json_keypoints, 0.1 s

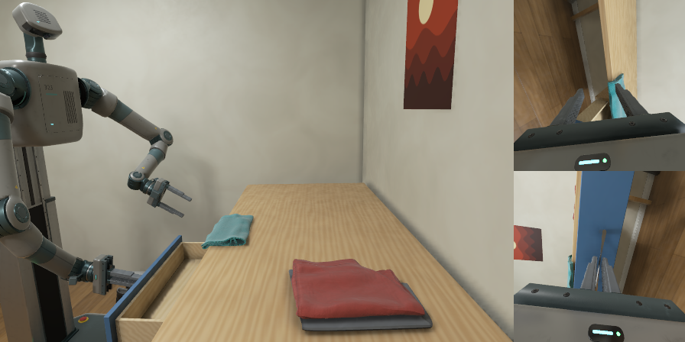R 478 -185 712, 99 1 -16, -16 0 -99, 12. L 492 239 848, 86 2 -50, 50 1 86, 76. Base. Camera 1037 -1160 1276, -14 97 -18, 99 13 -4
{"right": {"points": [359.1, -186.2, 730.5, 480.1, -184.7, 727.4, 475.1, -184.8, 696.1]}, "left": {"points": [388.4, 237.2, 908.6, 516.3, 239.9, 889.9, 467.9, 238.9, 806.6]}, "base": [0.0, 0.0, 0.000]}

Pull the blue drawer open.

{"right": {"points": [339.8, -186.1, 726.8, 459.6, -183.6, 715.1, 456.0, -183.8, 695.4]}, "left": {"points": [387.8, 237.1, 908.9, 515.8, 239.8, 890.3, 467.4, 238.8, 807.0]}}
